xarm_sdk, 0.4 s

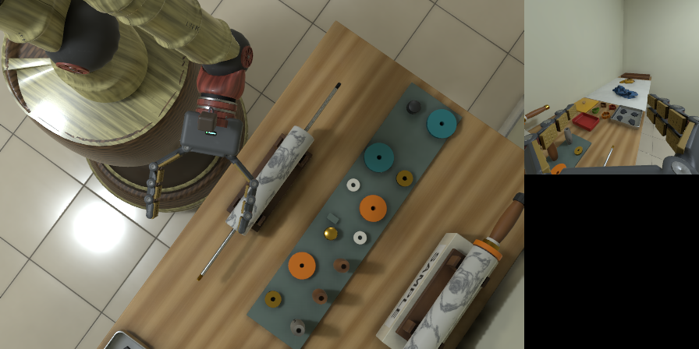R 368 -150 315, 40 -91 -13, -91 -41 3, 132. Base. Camera 467 -99 1352, -6 7 -100, 83 56 -1
arm.set_servo_cartesian([367.8, -150.1, 315.0, 168.9, -82.5, -54.7])
arm.set_gripper_position(850)
base.move(0.0, 0.0, 0.0)

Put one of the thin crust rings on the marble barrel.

arm.set_servo_cartesian([379.0, -139.8, 308.3, 199.4, -80.1, -88.5])
arm.set_gripper_position(592)
